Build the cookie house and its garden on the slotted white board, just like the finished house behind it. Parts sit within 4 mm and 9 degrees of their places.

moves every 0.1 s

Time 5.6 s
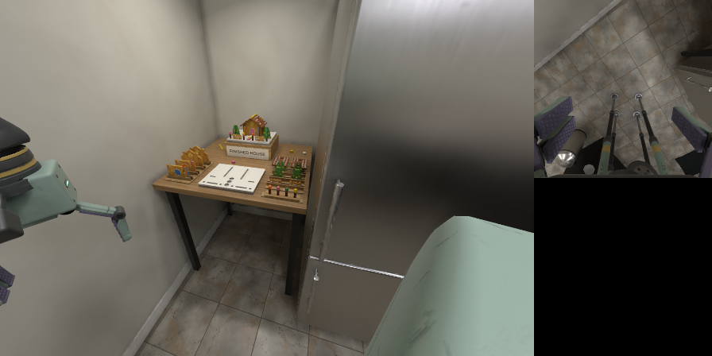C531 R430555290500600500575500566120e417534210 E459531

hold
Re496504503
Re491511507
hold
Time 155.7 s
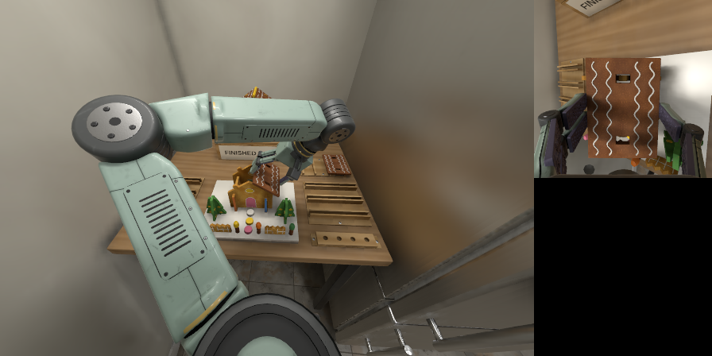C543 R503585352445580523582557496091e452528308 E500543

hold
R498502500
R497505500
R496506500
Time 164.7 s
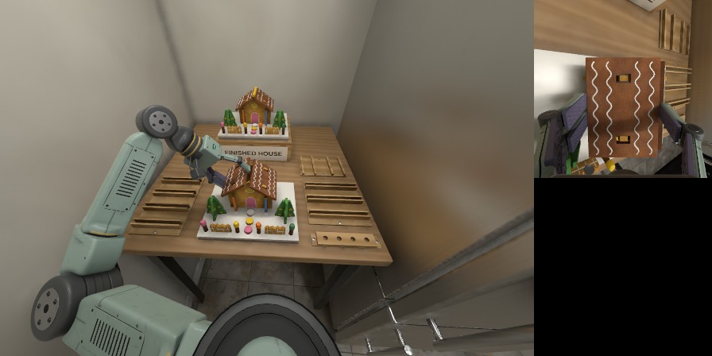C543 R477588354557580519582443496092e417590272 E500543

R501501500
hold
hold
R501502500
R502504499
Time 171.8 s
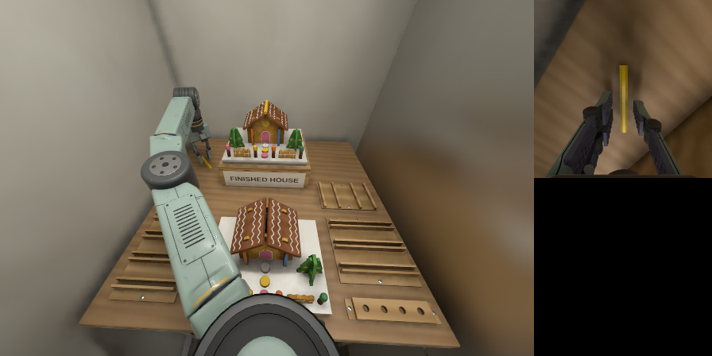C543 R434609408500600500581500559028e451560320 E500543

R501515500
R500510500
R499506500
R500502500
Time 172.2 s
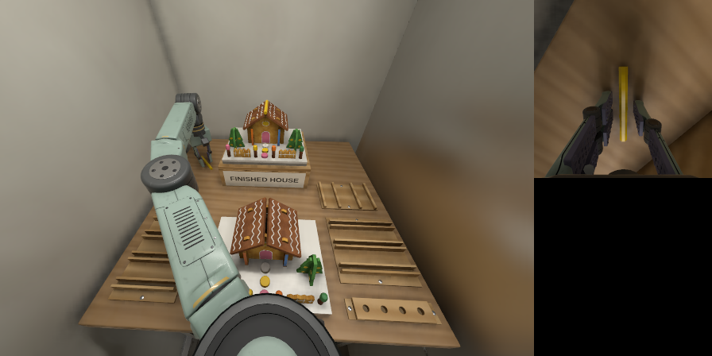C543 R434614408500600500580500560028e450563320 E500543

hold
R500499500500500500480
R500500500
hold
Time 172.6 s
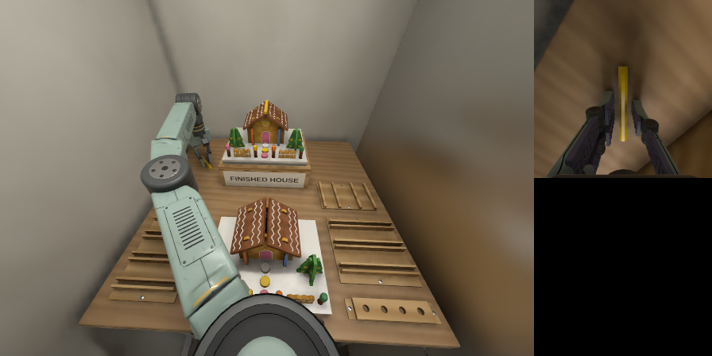C543 R434614408500600500580500560020e450562320 E500543

hold
hold
hold
R500498499
R502486495500500500497
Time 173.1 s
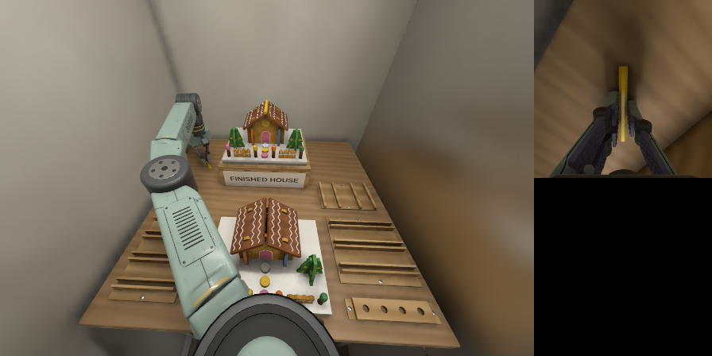C543 R434614408500600500580500560010e450562320 E500543

R504474488
R508470474500504500500
R511474461500507500500
R515479451500509499500
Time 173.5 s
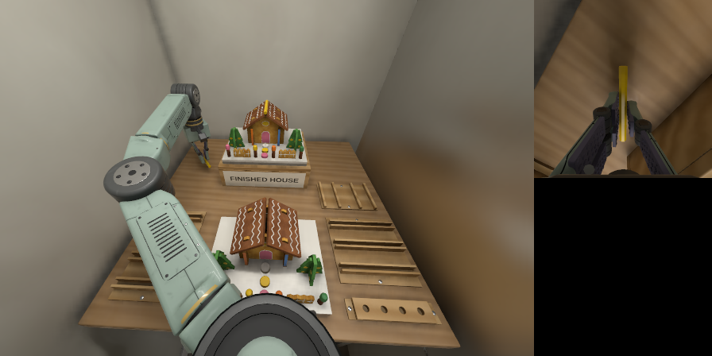C543 R437603398499600500583500556010e439557309 E500543

R517481447500510499500
R520483446499510499500
R523484448499510499500
R527484449499510499500
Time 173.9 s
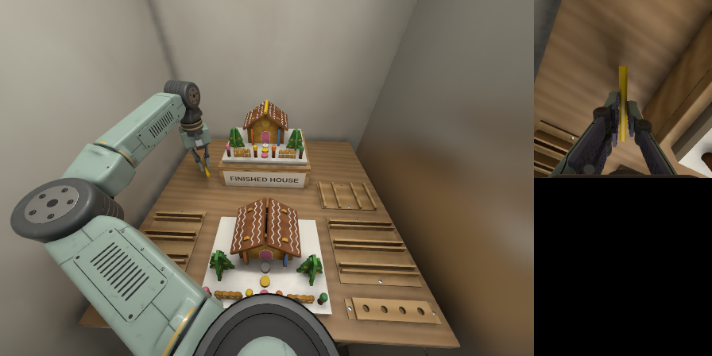C543 R445596376499600501590500544010e425553289 E500543

R529483451499509499500e487487466
R532483453498509499500e493477468
R534483455498509499500e496478473
R537483457499510499500e497485478
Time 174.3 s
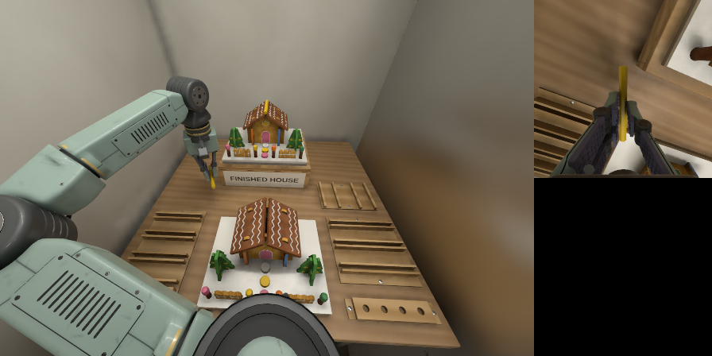C543 R458589357499600501595500531010e421545276 E500543

R539483458499510499500
R539484459499510499500
R540483459499509499500
R540483458499509499500
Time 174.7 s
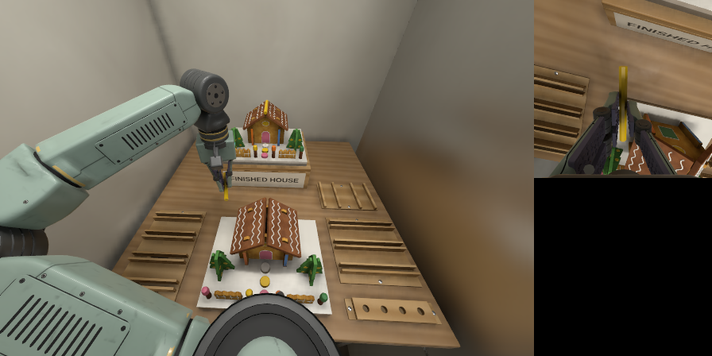C543 R474582339499600501598500518010e421541269 E500543

R541483459499510499500
R540483459499510499500e505486496
R539483460499509499500e505490502
R537486461499509499500e505495508
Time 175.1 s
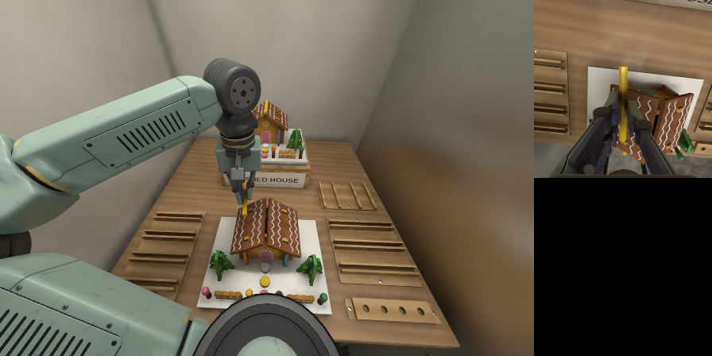C543 R490575322499600501600501505010e422536267 E500543

R534491466499510499500e505496510
R526499475499507499500
R516507485
R508508493
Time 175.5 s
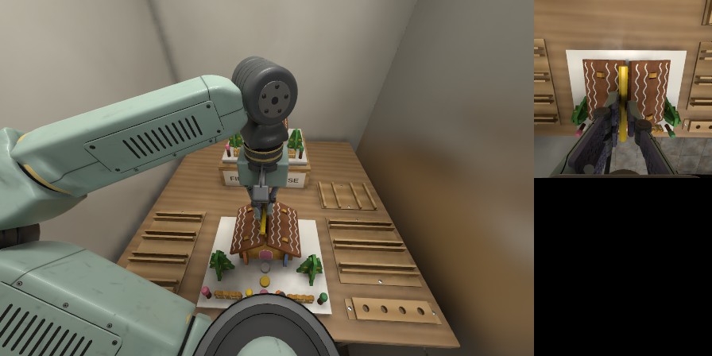C542 R501574311499600501600501496010e424535270 E500543

hold
hold
hold
R500505500
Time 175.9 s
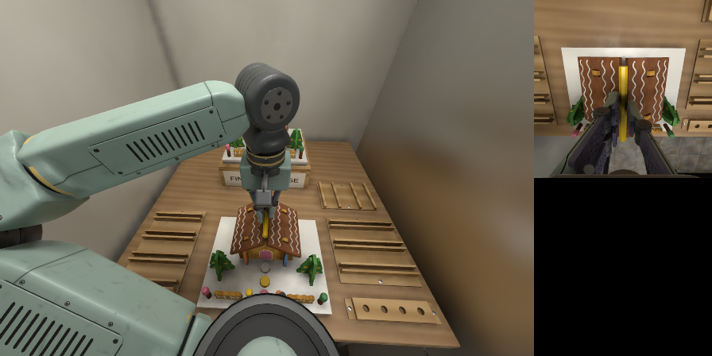C543 R502575311500600500600500496010e424535270 E500543

R501510500
R501509500
R500503500500500500515
hold
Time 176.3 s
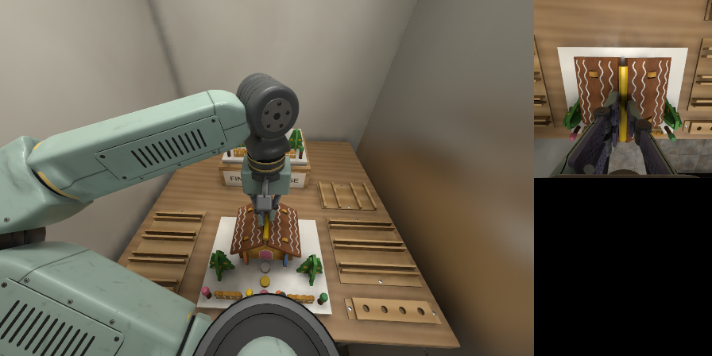C543 R502578311500600500600500496010e423536270 E500543

hold
hold
hold
hold
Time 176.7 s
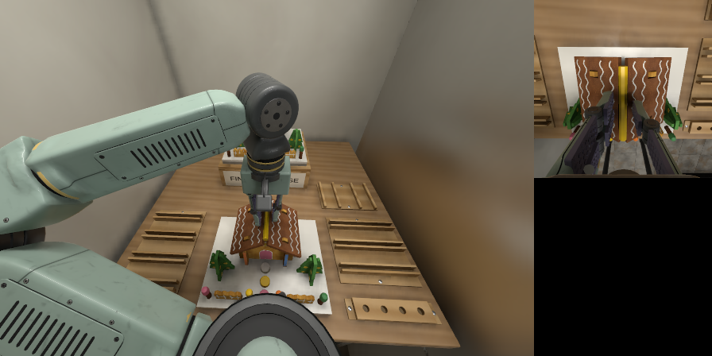C543 R502578311500600500600500496025e423536270 E500543

R500498499
R500487496
R499473492500500500540
R499463485500500500540e504486490
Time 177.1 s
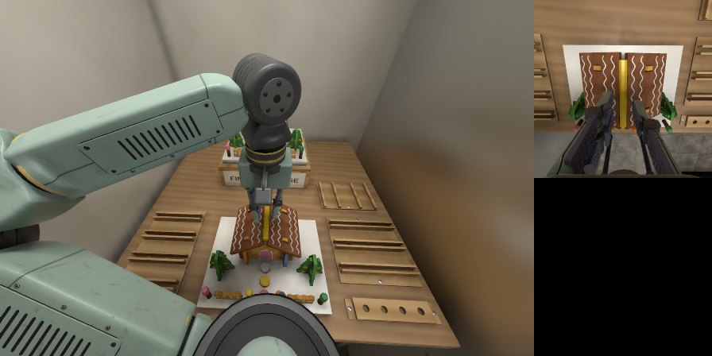C543 R502571308500600500600500496028e424535270 E500543

R499462479499500500540e504486488
R500465479499500500539e503492495
R500474485
R500486492
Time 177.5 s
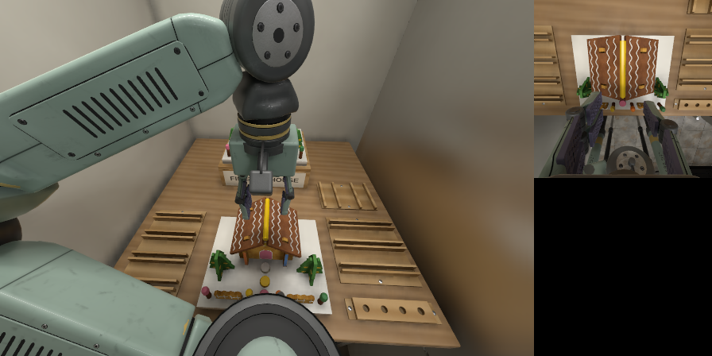C543 R502558301500600500600500496061e425531267 E500543

hold
R500500500
hold
R500500500
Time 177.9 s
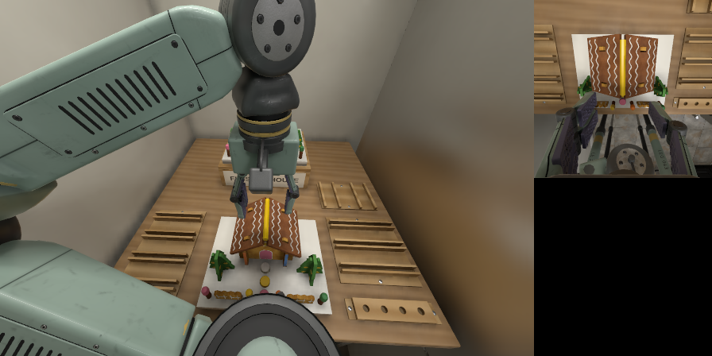C543 R502557301500600500600500496070e425530267 E500543

hold
hold
hold
hold
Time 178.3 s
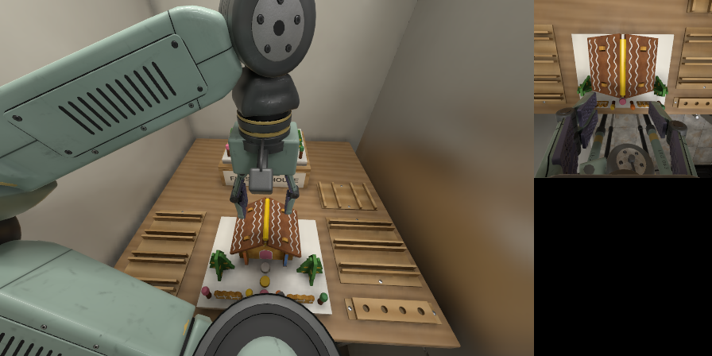C543 R502557301500600500600500496070e425530267 E500543

hold
hold
hold
hold
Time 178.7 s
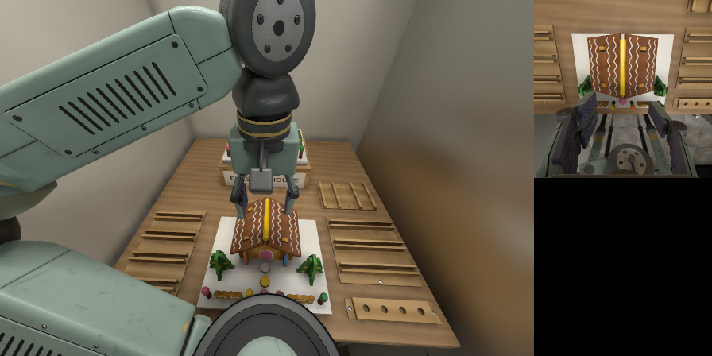C543 R502557301500600500600500496070e425530267 E500543

done
